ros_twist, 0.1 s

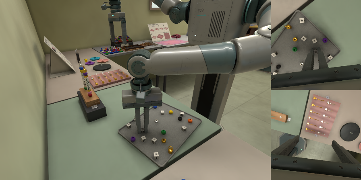R 459 -422 254, 0 0 -100, 0 -100 0, 128. L 717 108 17, 0 0 -100, 84 -55 0, 14. Base. Camera 970 408 400, -53 -70 -47, -78 62 -4

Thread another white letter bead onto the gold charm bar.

right_twist: {linear: {x: 0.000, y: 0.000, z: 0.000}, angular: {x: 0.00, y: 0.00, z: 0.00}}
right_gripper: {position: 0.128}
left_twist: {linear: {x: -0.007, y: -0.007, z: 0.090}, angular: {x: 0.00, y: 0.00, z: 0.00}}
left_gripper: {position: 0.010}
cmd_vel: {linear: {x: 0.000, y: 0.000}, angular: {z: 0.00}}
